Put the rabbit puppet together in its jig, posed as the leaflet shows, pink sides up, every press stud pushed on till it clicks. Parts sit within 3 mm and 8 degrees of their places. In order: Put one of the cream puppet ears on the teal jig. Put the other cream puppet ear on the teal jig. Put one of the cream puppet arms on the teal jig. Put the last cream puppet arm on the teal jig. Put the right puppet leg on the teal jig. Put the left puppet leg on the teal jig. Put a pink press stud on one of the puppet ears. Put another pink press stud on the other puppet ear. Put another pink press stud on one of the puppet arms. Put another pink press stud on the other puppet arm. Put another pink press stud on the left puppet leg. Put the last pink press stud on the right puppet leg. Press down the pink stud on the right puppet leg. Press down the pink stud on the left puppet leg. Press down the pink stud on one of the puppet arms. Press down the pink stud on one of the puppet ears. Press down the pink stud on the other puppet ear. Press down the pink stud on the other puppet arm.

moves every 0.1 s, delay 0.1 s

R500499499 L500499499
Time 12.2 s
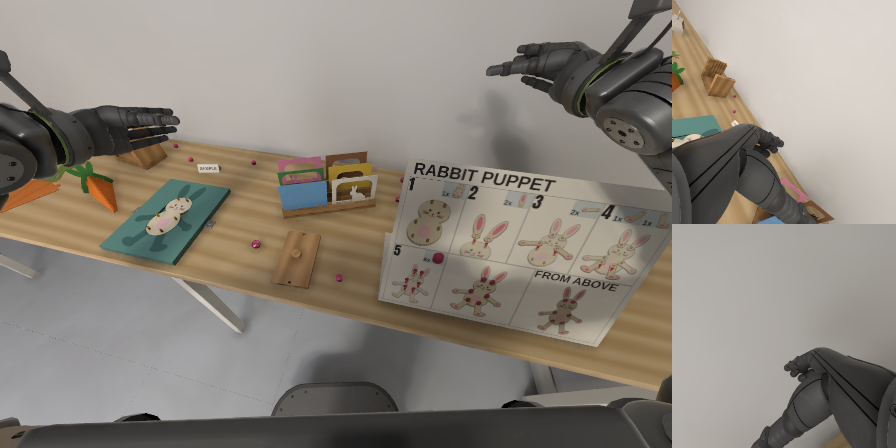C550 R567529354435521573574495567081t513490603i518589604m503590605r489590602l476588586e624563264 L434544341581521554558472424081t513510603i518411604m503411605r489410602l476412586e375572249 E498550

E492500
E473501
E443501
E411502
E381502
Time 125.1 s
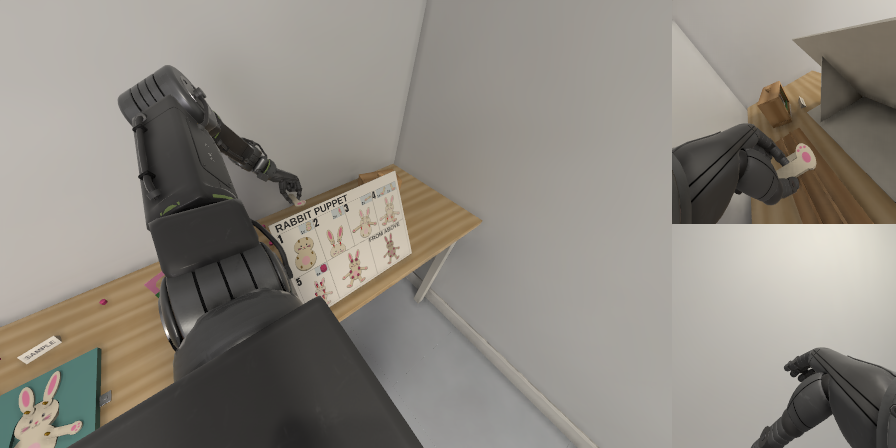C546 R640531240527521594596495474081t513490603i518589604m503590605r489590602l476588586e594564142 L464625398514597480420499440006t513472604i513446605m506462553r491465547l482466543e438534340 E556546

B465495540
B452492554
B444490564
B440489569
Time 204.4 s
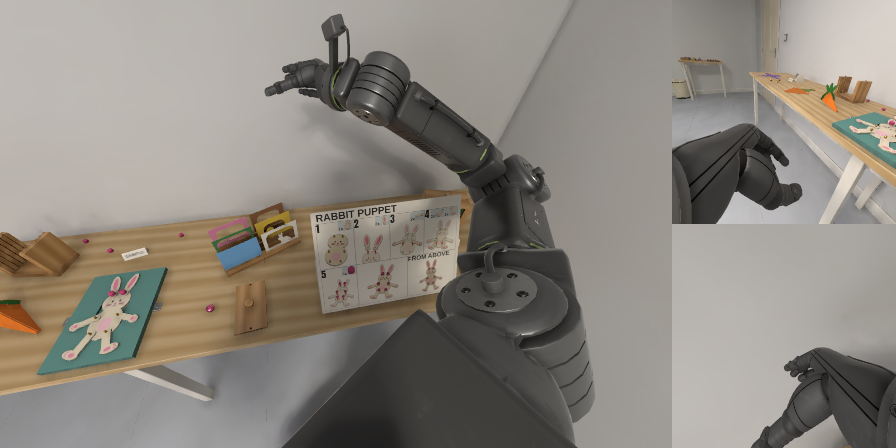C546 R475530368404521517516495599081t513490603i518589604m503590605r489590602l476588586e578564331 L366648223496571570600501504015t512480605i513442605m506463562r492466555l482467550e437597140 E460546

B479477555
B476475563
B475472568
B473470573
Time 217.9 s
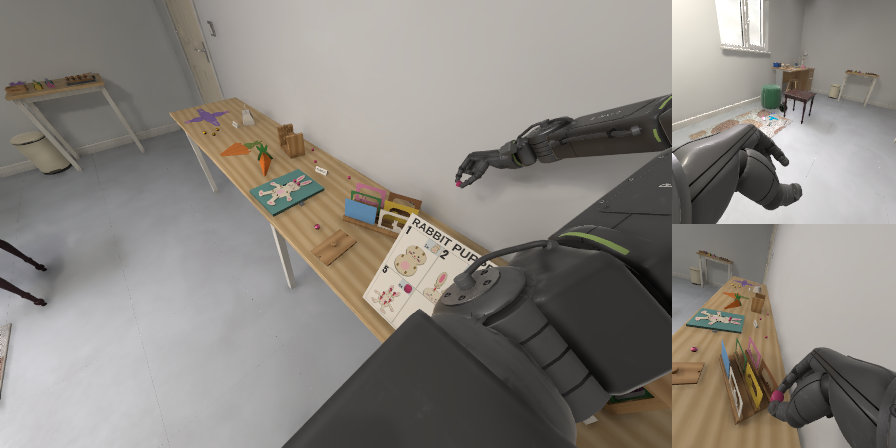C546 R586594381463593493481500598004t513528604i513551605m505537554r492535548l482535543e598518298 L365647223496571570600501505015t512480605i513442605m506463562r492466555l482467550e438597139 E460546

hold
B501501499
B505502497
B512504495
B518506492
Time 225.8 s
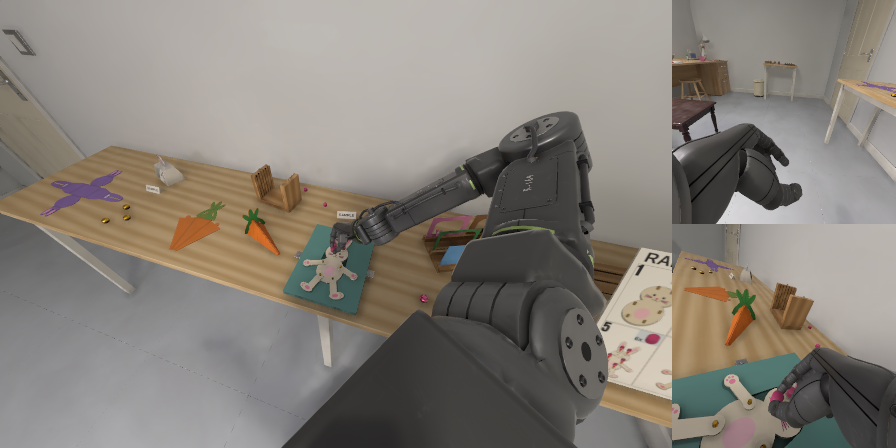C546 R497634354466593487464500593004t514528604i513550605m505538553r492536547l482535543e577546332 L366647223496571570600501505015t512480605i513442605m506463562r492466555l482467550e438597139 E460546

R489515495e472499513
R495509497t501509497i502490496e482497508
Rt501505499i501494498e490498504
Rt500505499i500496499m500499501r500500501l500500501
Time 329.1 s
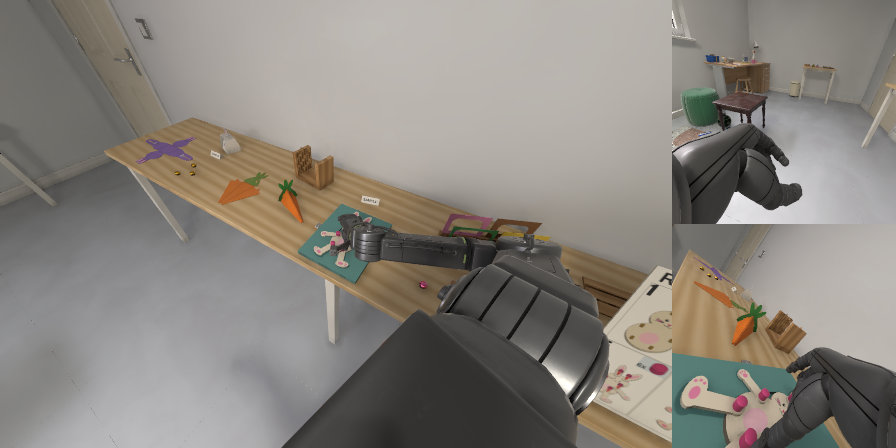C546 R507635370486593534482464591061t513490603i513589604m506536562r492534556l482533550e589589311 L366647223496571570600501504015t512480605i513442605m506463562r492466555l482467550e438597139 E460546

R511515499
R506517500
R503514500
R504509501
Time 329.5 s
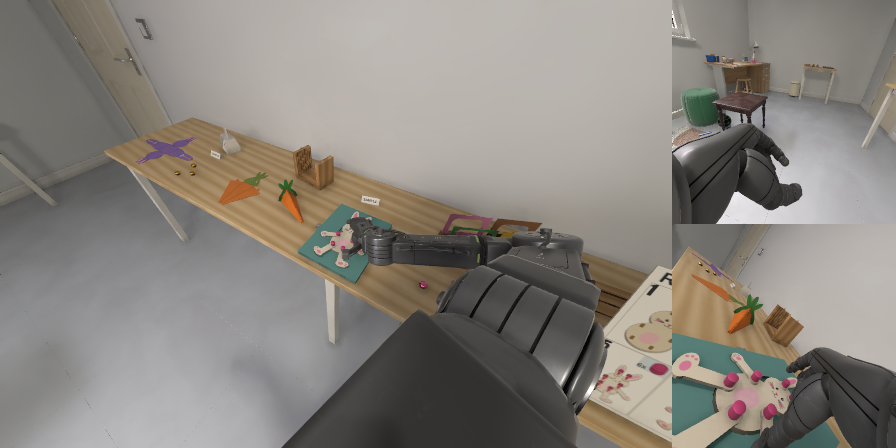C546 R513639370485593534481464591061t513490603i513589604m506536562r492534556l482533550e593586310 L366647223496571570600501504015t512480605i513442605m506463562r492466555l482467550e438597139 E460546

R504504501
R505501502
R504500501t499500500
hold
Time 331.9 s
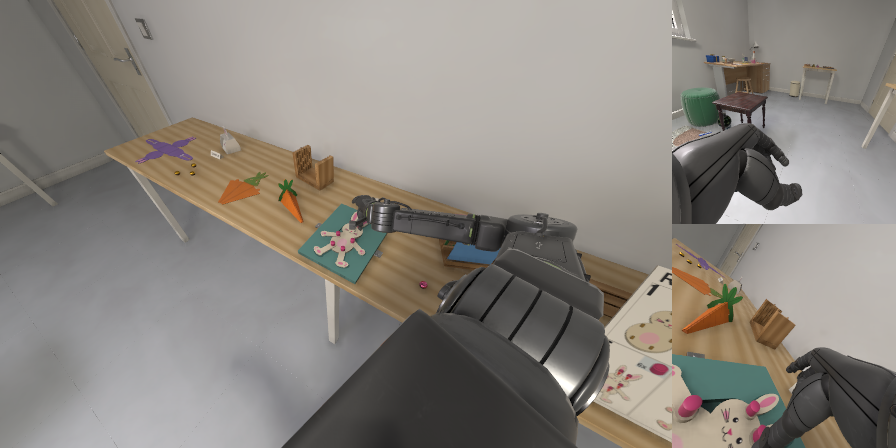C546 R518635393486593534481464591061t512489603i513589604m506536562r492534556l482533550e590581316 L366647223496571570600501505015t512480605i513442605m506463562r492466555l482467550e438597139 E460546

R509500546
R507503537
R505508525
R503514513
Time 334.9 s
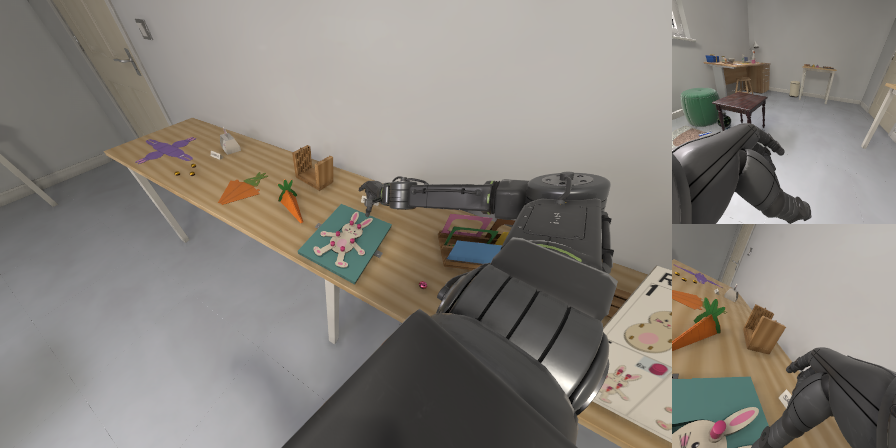C546 R523625396471593523481471594060t512490603i513589604m506536562r492534556l482533550e592563320 L365647223496571570600501504047t512501605i513420606m505463562r492466555l482467550e438597139 E460546

R503470449484493514500e503430486
R507466444482493515500e513445472
R509462439481492516500
R508462437481492517500
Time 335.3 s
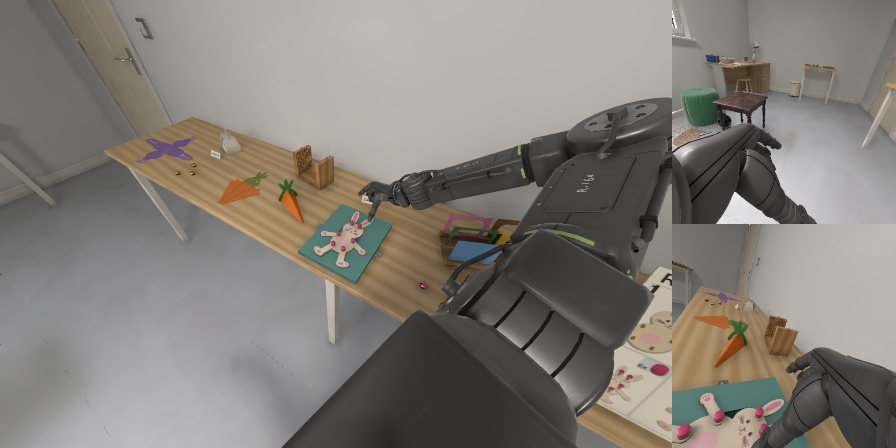C546 R522617381458590507477481596060t512490603i513589604m506536562r492534556l482533550e593537318 L366647223496571570600501505061t512510603i513411604m505463562r492466555l482467550e438597139 E460546

R506465443483493516500
R504470452485494514500
R502479465489495510500
R501486477492496507500
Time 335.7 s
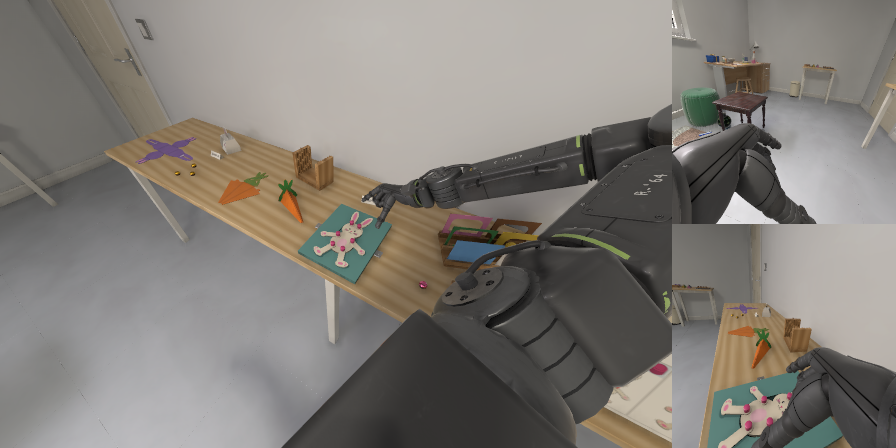C546 R523604361442580486472496596060t512490603i513589604m506536562r492534556l482533550e599528305 L366647223496571570600501504061t512511603i512411604m505463562r492466555l482467550e438597139 E460546

R500492487
hold
hold
hold
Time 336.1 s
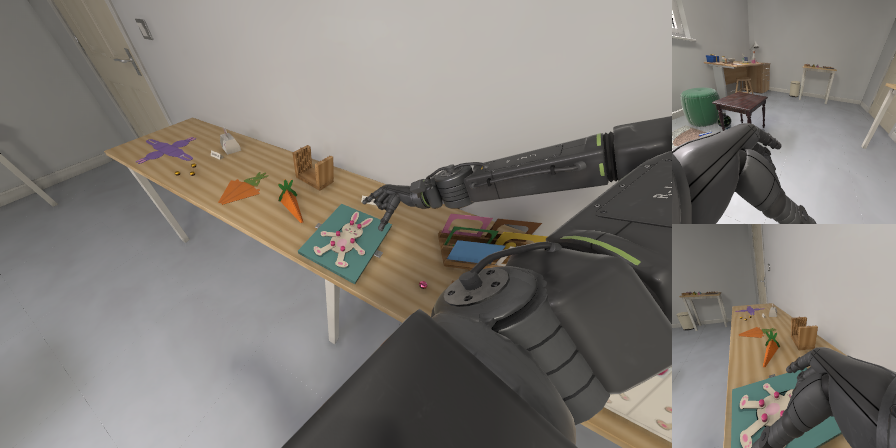C546 R524602357439577480469500595060t512490603i513589604m506536562r492534556l482533550e601526301 L366647223496571570600501504061t512511603i512411604m505463562r492466555l482467550e438597139 E460546

hold
hold
hold
hold
L499500500
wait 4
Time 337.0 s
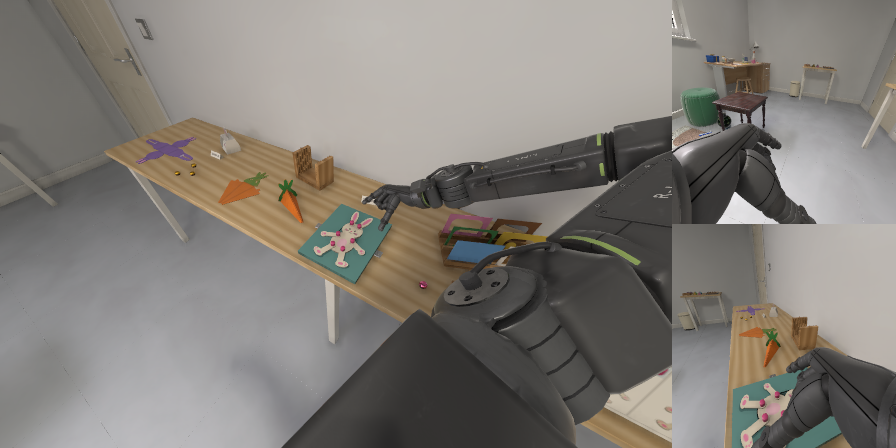C546 R524602357439576480469500595060t512490603i513589604m506536562r492534556l482533550e601526301 L365647223496571570600501505061t512511603i512411604m505463562r492466555l482467550e438597139 E460546

hold
hold
hold
hold
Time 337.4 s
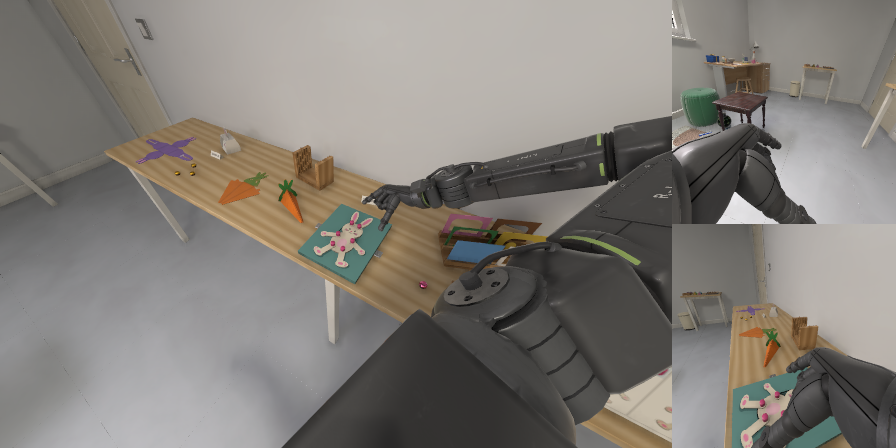C546 R524602357439576480469500595060t512490603i513589604m506536562r492534556l482533550e601526301 L365647223496571570600501505061t512511603i512411604m505463562r492466555l482467550e438597139 E460546

hold
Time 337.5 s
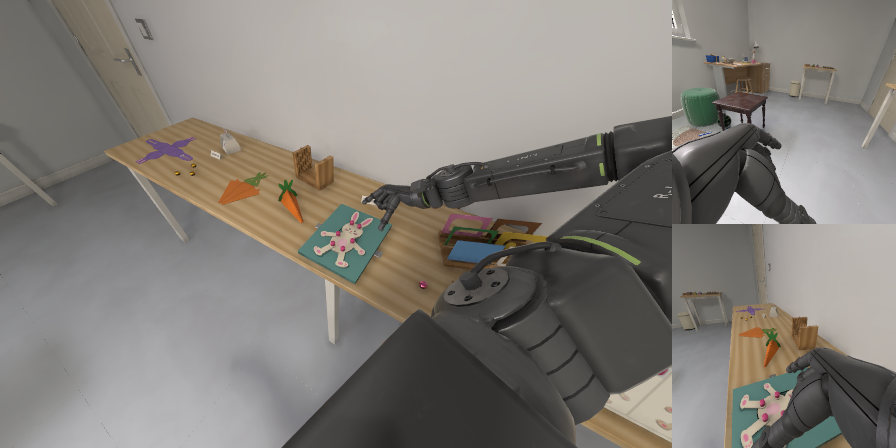C546 R524602357439576480469500595060t512490603i513589604m506536562r492534556l482533550e601526301 L365647223496571570600501505061t512511603i512411604m505463562r492466555l482467550e438597139 E460546

hold
hold
hold
hold
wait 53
done
